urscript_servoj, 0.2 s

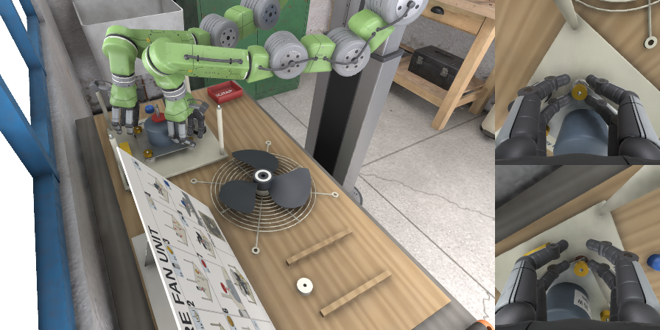R joints -5 51 16 38 136 116 -92, 729 -164 61, 18 -7 -98, -54 -84 -4, 25, tips 18 -21 146, 18 21 146, -18 24 147, -18 -21 146. L joints -22 40 41 20 127 141 -4, 593 -9 58, -14 4 -99, 87 49 -11, 22, tips 19 20 146, 18 -19 146, -18 -19 146, -18 20 146. Torso joints 639. Base. Camera 873 666 630, -42 -58 -69, -81 58 1
servoj([-0.0868, 0.8845, 0.2825, 0.6642, 2.3765, 2.0285, -1.6015]) # right
rq_move(204) # right
set_thumb([0.018, -0.021, 0.146]) # right
set_index([0.018, 0.021, 0.146]) # right
set_middle([-0.018, 0.024, 0.147]) # right
set_ring([-0.018, -0.021, 0.146]) # right
servoj([-0.3759, 0.6969, 0.7158, 0.3523, 2.2087, 2.4553, -0.0640]) # left
rq_move(210) # left
set_thumb([0.019, 0.020, 0.146]) # left
set_index([0.018, -0.019, 0.146]) # left
set_middle([-0.018, -0.019, 0.146]) # left
set_ring([-0.018, 0.020, 0.146]) # left
set_torso([0.639])
set_base([0.000, 0.000, 0.0000])

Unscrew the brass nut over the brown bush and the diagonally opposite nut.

servoj([-0.0927, 0.8925, 0.3031, 0.6200, 2.2909, 2.1003, -1.6436]) # right
set_thumb([0.018, -0.021, 0.147]) # right
set_middle([-0.018, 0.020, 0.146]) # right
set_ring([-0.018, -0.021, 0.147]) # right
servoj([-0.3723, 0.7074, 0.7372, 0.3020, 2.1925, 2.4880, -0.1209]) # left
rq_move(207) # left
set_thumb([0.019, 0.020, 0.147]) # left
set_index([0.018, -0.020, 0.147]) # left
set_middle([-0.018, -0.020, 0.147]) # left
set_ring([-0.018, 0.021, 0.147]) # left
set_base([0.000, 0.000, -0.0002])
